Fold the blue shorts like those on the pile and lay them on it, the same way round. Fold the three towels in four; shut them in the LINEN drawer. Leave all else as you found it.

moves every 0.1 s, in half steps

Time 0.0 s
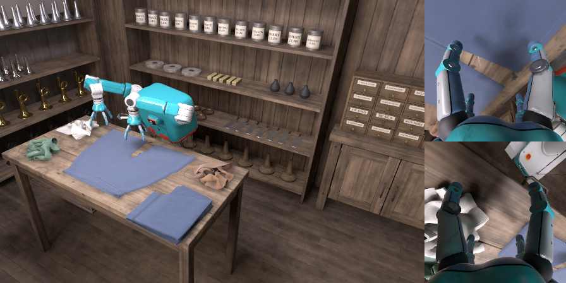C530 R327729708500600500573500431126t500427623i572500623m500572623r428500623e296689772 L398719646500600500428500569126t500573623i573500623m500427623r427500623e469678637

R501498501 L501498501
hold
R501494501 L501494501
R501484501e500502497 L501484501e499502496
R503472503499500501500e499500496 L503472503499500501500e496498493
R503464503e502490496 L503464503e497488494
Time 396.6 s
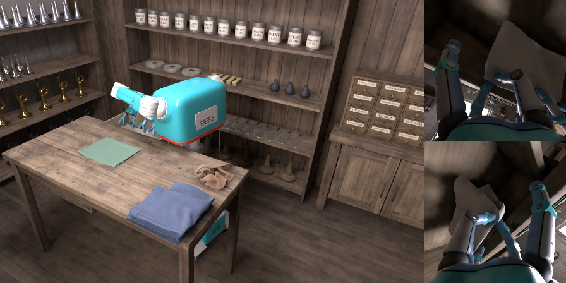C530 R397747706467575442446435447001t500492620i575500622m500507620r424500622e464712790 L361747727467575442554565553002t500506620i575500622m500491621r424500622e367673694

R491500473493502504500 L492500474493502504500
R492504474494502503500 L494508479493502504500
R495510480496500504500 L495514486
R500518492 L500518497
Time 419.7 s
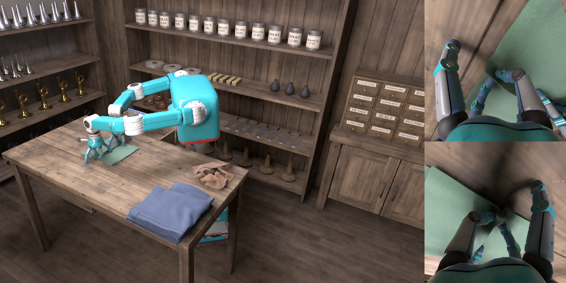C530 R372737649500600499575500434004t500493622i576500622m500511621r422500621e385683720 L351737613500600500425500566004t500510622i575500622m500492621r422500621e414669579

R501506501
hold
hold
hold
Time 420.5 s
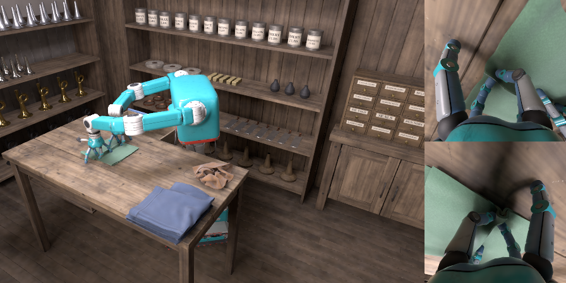C530 R372736649500600500575500434004t500493622i576500622m500511621r423500621e385683720 L351737613500600500425500566004t500510622i575500622m500492621r423500621e414669579

R501482501 L501478499
R501470501 L503464500500502500500
R503460500m500468474 L501454501
R501456499 L500450500500502500500
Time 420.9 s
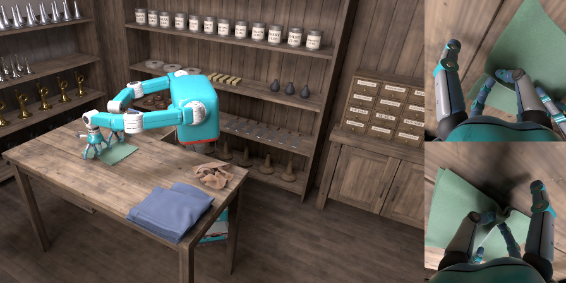C530 R372730649500600500575500434004t500493622i576500622m500511621r424500622e384680720 L351730613500600500426500567004t500510622i575500622m500492621r424500622e415665579

R501456499503502500500 L500448500
R500456500 L500448500499502499500
R503456500500502500500 L501448501
R501456501 L500450503500502500500
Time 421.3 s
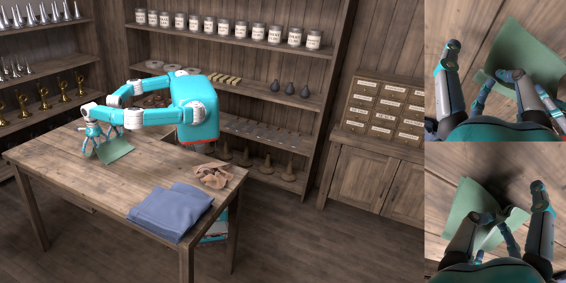C530 R372721649500600501574500433004t500493622i576500622m500511621r424500622e384675720 L351719613500600500426501568004t500510622i575500622m500492621r424500622e415660579

R503456500500502500500 L499450501500502500500
R503456500 L500450500500502500500
R501454499500502500500 L501448501500502500500
R501456499 L501450501500502500500
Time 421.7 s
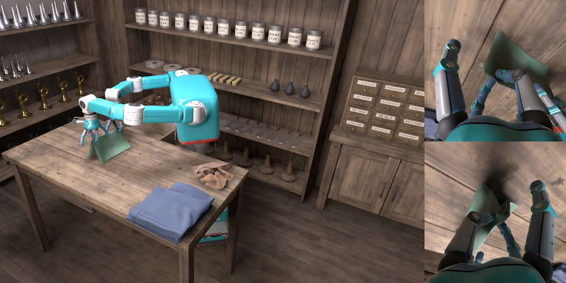C530 R372712648500600501573500432004t500493622i576500622m500511621r424500622e385670719 L351709613500600500427501569004t500510622i575500622m500492621r424500622e415656580

R503456500500502500500 L501450504500504500500
R503456500500502500500 L500450508500506500500
R504456502501504501500 L501454518500510500500
R508458503501506501500 L505462528500514500500
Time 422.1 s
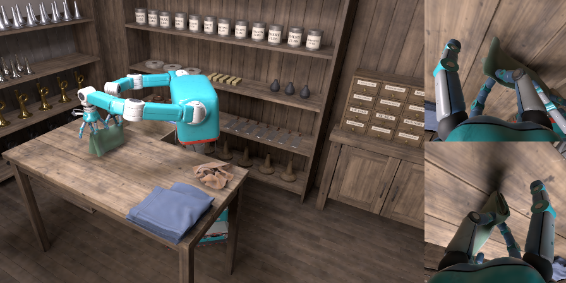C530 R372703649500600501572501430004t500493622i576500622m500511621r424500622e385665718 L351699616500600500431501573004t500510622i575500622m500492621r424500622e415651582

R512458510500510500500e497472511 L506472538500518500500
R518464516499514501500e492470521 L506480544500520500500e491490522
R523472522500518500500e491472528 L506484547500520500500e489490524
R529480525500520500500e489480529 L506484550500522500500e492486527
